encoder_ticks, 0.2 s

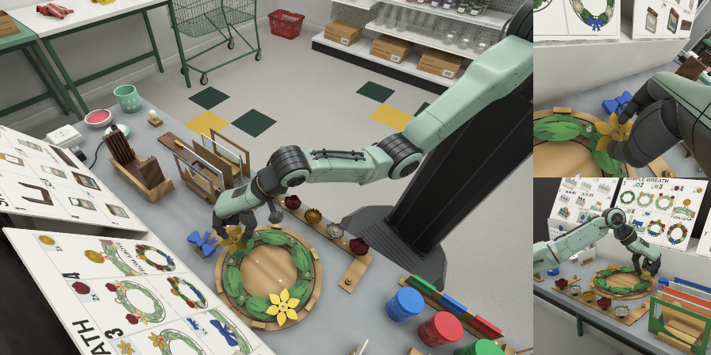R joints 7 39 75 -12 -78 36, 818 -114 73, 12 14 -98, 75 -66 -1, 19, tips 20 29 148, 20 81 150, 8 53 76, -14 51 67. Torso joints 630. Camera 933 227 711, -34 -56 -76, -86 52 1
2133,2488,2899,1906,1164,2462,19,20,29,148,20,81,150,8,53,76,-14,51,67,630

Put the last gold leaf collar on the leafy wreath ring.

2103,2520,2821,1885,1207,2502,4,21,40,146,22,71,147,8,53,76,-14,51,67,630
